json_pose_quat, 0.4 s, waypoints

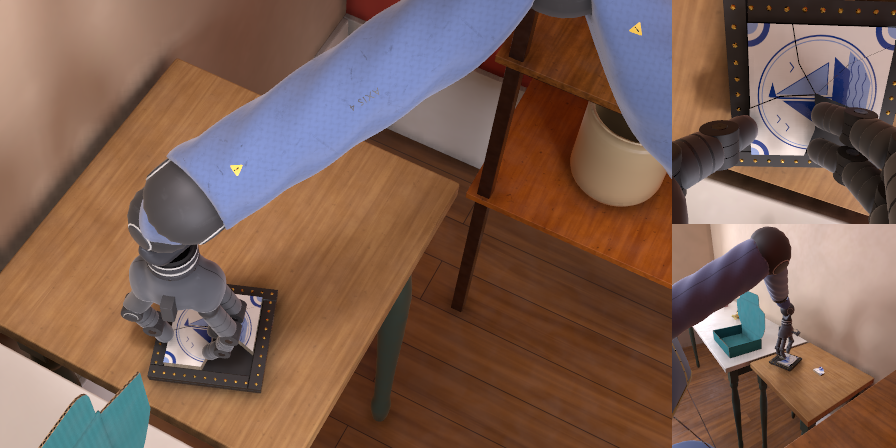R 665 258 53, -2 0 -100, -68 -73 1, 40, tips 0 -32 176, 15 30 178, -15 30 178. Base. Camera 48 484 1311, 44 -32 -84, -56 -83 2
{"arm": {"position": [0.665, 0.258, 0.053], "rotation": [0.003, 0.931, -0.364, -0.008], "gripper": 0.040, "thumb": [0.000, -0.032, 0.176], "index": [0.015, 0.030, 0.178], "middle": [-0.015, 0.030, 0.178]}, "base": [0.000, 0.000, 0.000]}

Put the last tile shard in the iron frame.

{"arm": {"position": [0.695, 0.234, 0.073], "rotation": [0.003, 0.943, -0.333, -0.008], "gripper": 0.055, "thumb": [0.000, -0.040, 0.176], "index": [0.015, 0.038, 0.178], "middle": [-0.015, 0.038, 0.178]}}
